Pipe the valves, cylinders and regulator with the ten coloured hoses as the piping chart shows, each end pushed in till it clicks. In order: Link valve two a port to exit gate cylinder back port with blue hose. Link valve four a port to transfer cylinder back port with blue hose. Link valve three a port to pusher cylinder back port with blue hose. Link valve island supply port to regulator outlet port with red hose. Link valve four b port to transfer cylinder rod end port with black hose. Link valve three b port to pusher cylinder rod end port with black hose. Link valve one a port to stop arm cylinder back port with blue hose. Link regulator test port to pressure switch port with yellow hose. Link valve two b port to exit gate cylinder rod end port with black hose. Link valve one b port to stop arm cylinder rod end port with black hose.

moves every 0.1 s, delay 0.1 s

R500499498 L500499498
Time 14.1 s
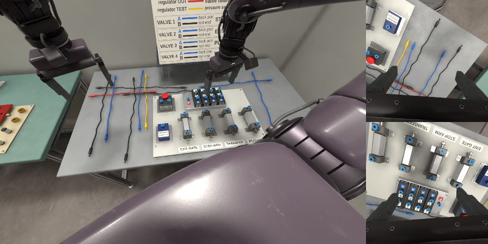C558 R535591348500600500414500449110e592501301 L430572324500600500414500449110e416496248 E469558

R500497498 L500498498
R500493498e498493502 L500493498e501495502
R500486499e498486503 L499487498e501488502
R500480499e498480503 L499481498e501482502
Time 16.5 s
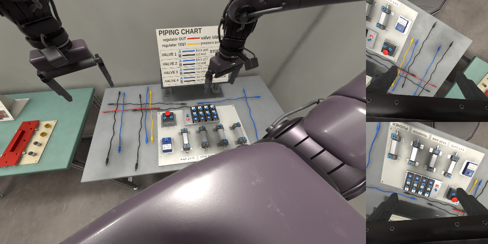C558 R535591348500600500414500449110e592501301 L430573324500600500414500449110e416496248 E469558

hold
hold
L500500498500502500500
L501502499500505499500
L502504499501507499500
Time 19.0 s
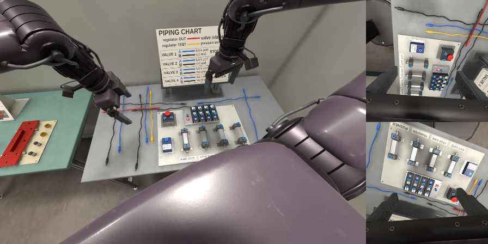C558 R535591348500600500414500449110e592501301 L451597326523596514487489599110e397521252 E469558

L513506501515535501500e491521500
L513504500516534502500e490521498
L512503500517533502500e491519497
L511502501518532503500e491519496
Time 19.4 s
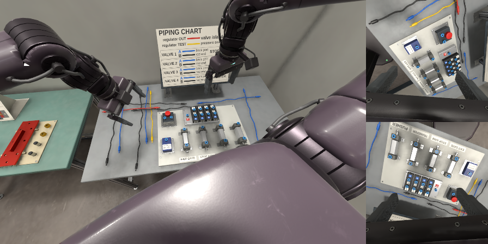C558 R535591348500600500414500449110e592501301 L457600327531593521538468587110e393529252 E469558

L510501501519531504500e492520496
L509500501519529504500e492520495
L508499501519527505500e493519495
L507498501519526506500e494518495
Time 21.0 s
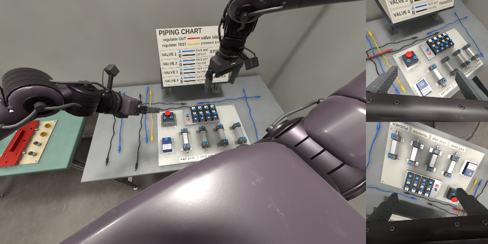C558 R535591348500600500414500449110e592501301 L465598332545572553584485449110e383554241 E469558

L499498499506506505500
L499498499505505504500
L499498499504503503500e499505498
L499498499503502502500
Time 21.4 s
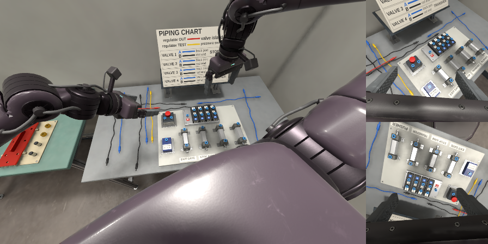C558 R535591348500600500414500449110e592501301 L465598332544570556580497440110e383557240 E469558

hold
hold
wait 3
L499499497
L499499496
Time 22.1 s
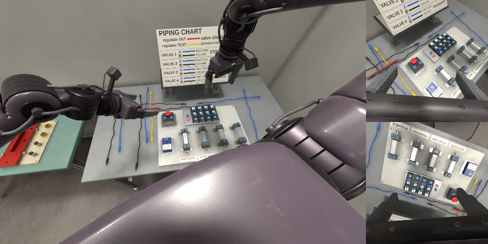C558 R535591348500600500414500449110e592501301 L464598332544570556579500438110e382558239 E469558

hold
hold
hold
R500500499
R500500501501499500500
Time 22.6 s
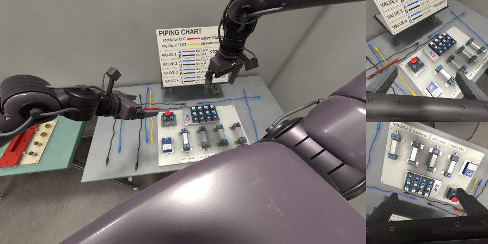C558 R535591348500600500414500449110e592501301 L464598332544570557579500438110e382558239 E469558

R501502503502497501500
R503503507504494501500e504507502
R506505511505492501500e506511503
R507507515506490501500e508512504
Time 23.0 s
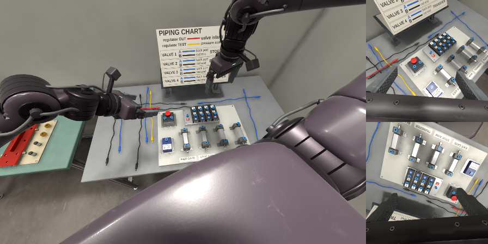C558 R536592351499600504418501443110e593502302 L464597332544570556579500438110e382557239 E469558

R508509518508488501500e510514504
R509512521510486501500e511516504
R511514523511484499500e512520505
R513515524512482497500e512523505
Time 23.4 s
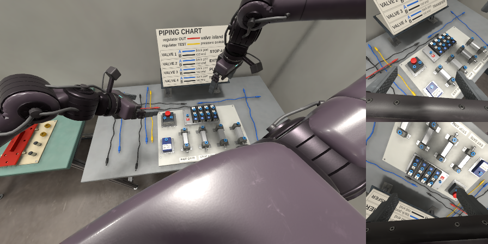C558 R540597360495599515430508429110e598509302 L464597332544570556579500438110e382557239 E469558

R513518524512481496500e512526505
R513520523512480494500e513528505
R514522523513480492500e511531506
R514523522513479489500e510533506
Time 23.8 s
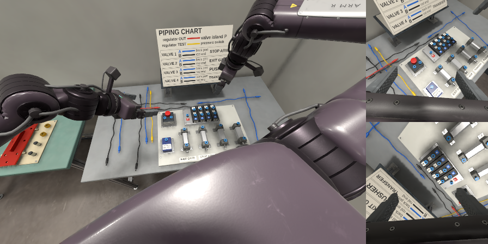C558 R545606371495595531455526414110e604521304 L464597332544570557579500438110e382557239 E469558

R513525519512478487500e508536506
R511527516511478485500e506538506
R509528513510478482500e504540506
R507528510509478480500e502542505
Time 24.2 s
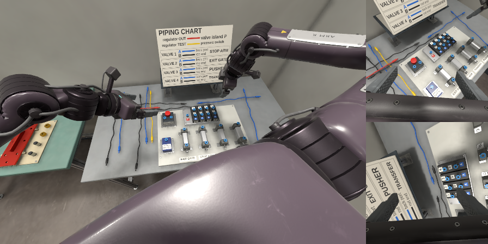C558 R550617380501589546492546412110e608535306 L464597332544570556579500438110e382557239 E469558

R504527506508479479500
R500526504506479478500
R498525501505479477500e493540505
R495522499504480477500
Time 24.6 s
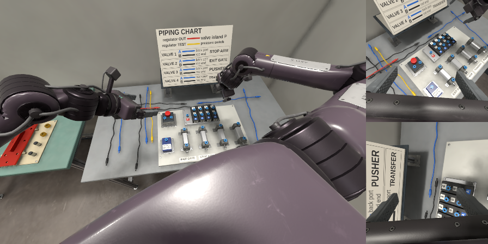C558 R551630384511582557536550421110e608552308 L464597332544570556579500438110e382557239 E469558

R492519497503481477500
R491518495501483478500
R489515495501484479500
R488512494500485480500
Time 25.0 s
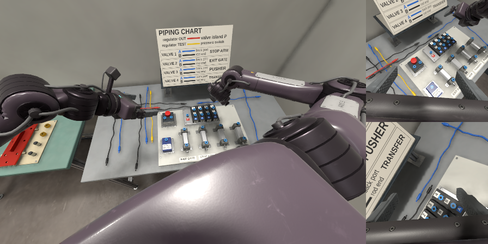C558 R548639383521574564571533438110e604566310 L464597332544570557579500438110e382557239 E469558

R488509493500487481500
R488507493500488483500
R489504494500490486500
R491503494500493489500
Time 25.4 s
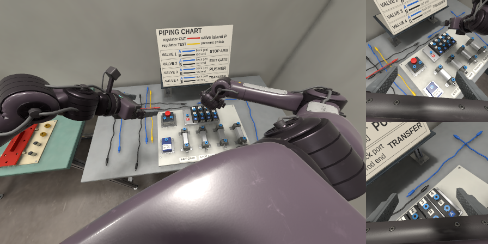C558 R543643381527568568588511454110e599576311 L464597332544570556579500438110e382557239 E469558

R493502495500494491500e493511499
R495500496500496494500e495509499
R498500496500498497500
hold
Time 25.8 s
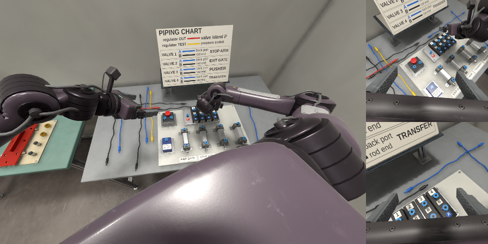C558 R540644379530564570592500461110e597580312 L464597332544570556579500438110e382557239 E469558

R500498499
hold
hold
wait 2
R499498497
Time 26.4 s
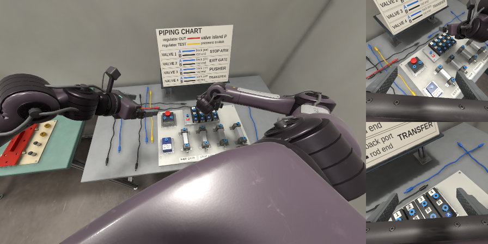C558 R540644379530564571592500461110e597580312 L464597332544570556579500438110e382557239 E469558

hold
hold
R500498498
B500498500
B499493500
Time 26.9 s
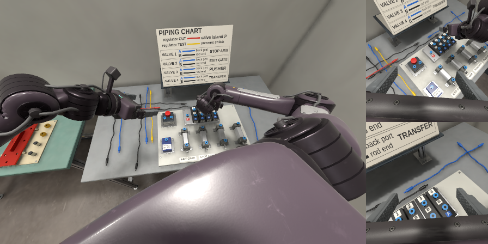C558 R540644379530564571592500461110e596580312 L464597332544570556579500438110e382557239 E469558

B497485500
B496477500
B495470500
B494464500
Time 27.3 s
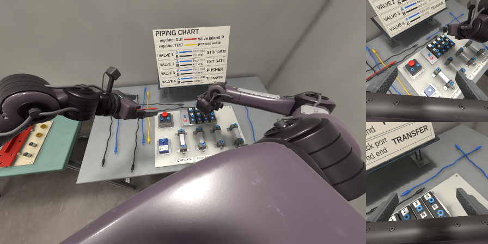C558 R541643379530564571592500461110e596580312 L465597332544569557579500438110e382557239 E469558

B493459500
B492454500
B492449500
B491445500
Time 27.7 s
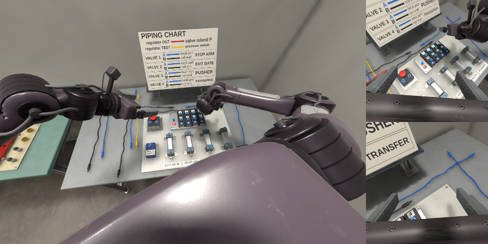C558 R541644379530564571592500461110e597580312 L464597332544570557579500438110e383557239 E469558

B491443500
B490441500
B490440500
B490441500
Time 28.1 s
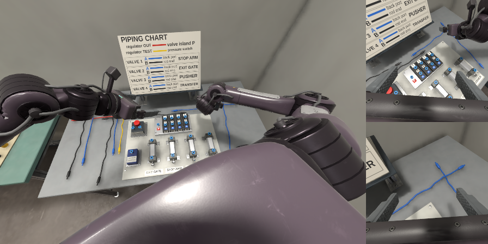C558 R540644379530564571592500461110e597580312 L464597332544570556579500438110e382557239 E469558

B491442500
B491444500
B491446500
B491450500
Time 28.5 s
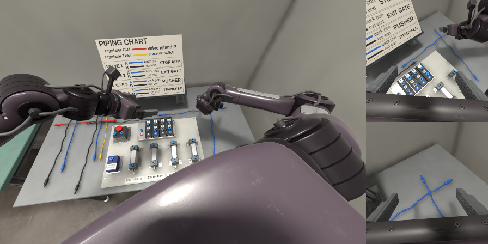C558 R540644379530564571592500461110e593580310 L464597332544570556579500438110e379557238 E469558

R499498498 B492454500
B493460500
B495466500
B496473500
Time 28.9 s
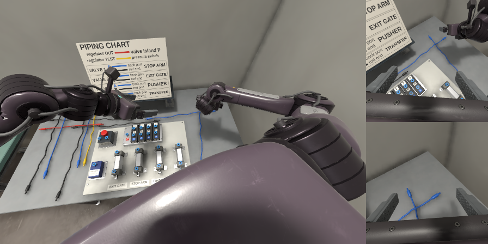C558 R540644379530564571592500461110e593581311 L464597331544570556579500438110e379557238 E469558

B497479501
B497487501
B499494500
hold
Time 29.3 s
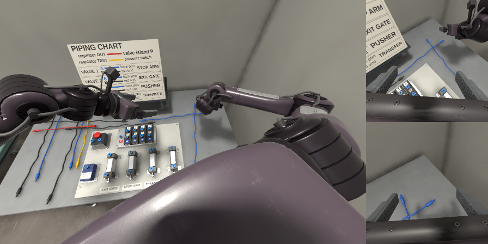C558 R540644379530564571592500461110e595581311 L463597331544570556579500438110e381557238 E469558

hold
hold
hold
hold
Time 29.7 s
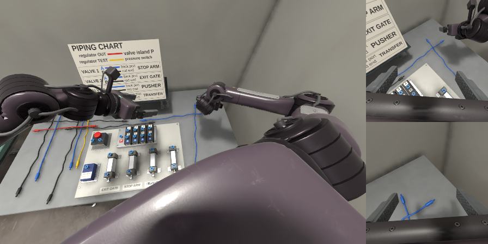C558 R540644379530564571592500461110e597581312 L464597332544570557579500438110e383557239 E469558

hold
hold
hold
E501500
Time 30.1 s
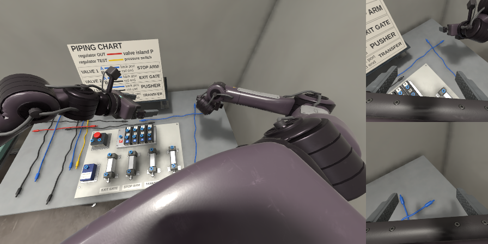C558 R540644379530564571592500461110e596580312 L464597332544570556579500438110e382557239 E469558

E514502
E541506
E573511
E595514
